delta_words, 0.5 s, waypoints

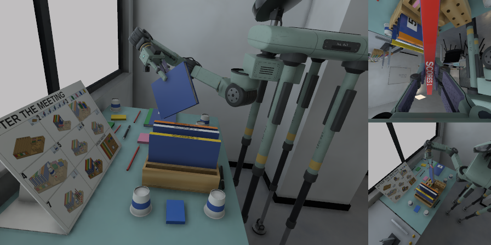R -50 195 858, 58 49 -65, 73 4 68, 16. Base. Camera 1269, 4 41 91, 99 -10 0

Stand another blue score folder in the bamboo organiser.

R right 2 up 43 near 143 tipnear 9 ccw 18 tipleft 30 close 8 B500500500
